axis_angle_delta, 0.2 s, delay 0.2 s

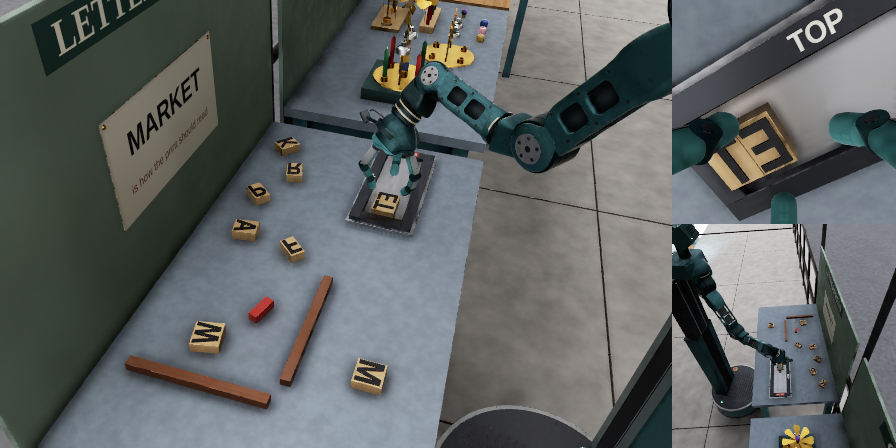R 529 -147 914, 1 0 -100, -74 -67 0, 65, tips 0 -41 153, 35 20 152, -35 20 153. Base. Camera 160 845 1674, 34 -68 -65, -88 -48 4

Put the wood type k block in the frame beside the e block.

position: 0.0 0.0 0.0; rotation: 0.26 0.96 -0.06 0.1; gripper: 6.5; thumb: 0.0 0.0 0.0; index: 0.0 0.0 0.0; middle: -0.1 0.0 0.0
base: 0.4 0.0 0.0
